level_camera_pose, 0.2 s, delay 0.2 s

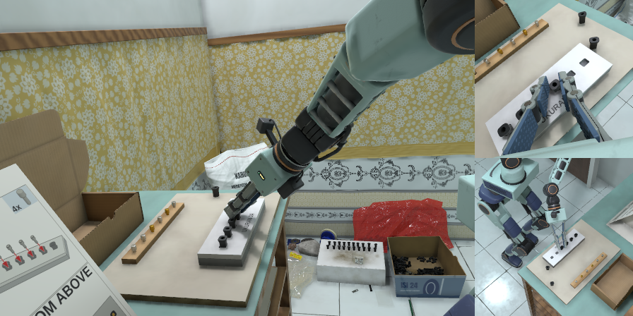R -33 331 739, -54 67 51, 69 0 72, 20. Base. Camera 396, -3 29 95, 99 11 0
R492583435446567551569500572020 B500500500

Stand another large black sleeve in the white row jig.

R492582435446567551569500572035
